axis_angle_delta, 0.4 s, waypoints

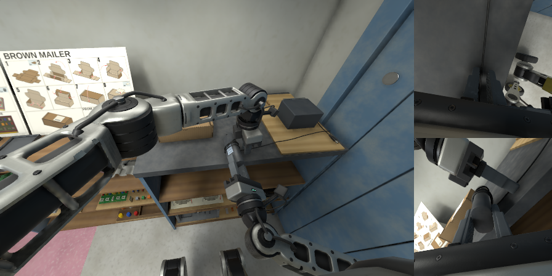R 369 -133 857, 100 0 0, 0 -76 -65, 30. L 433 -193 833, 0 -14 -99, -100 0 0, 14. Base. Camera 120 -10 1234, 69 -9 -72, -13 -99 0

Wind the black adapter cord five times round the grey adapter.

right position: 0.0 0.0 -1.1; rotation: 1.00 -0.01 0.00 35.0; gripper: 0.0
left position: 0.0 0.0 -0.1; rotation: -0.96 -0.18 -0.21 0.1; gripper: 1.5
